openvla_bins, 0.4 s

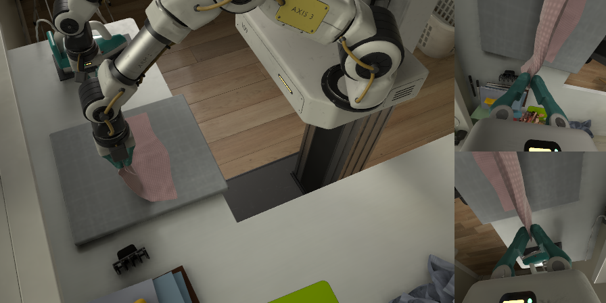R -328 -175 1034, 0 56 83, -92 33 -22, 2. L -225 19 900, 0 57 82, 92 -33 22, 2. Camera 956, 1 -57 -82

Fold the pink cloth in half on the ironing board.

100 152 141 128 128 128 0 100 152 141 128 128 128 0
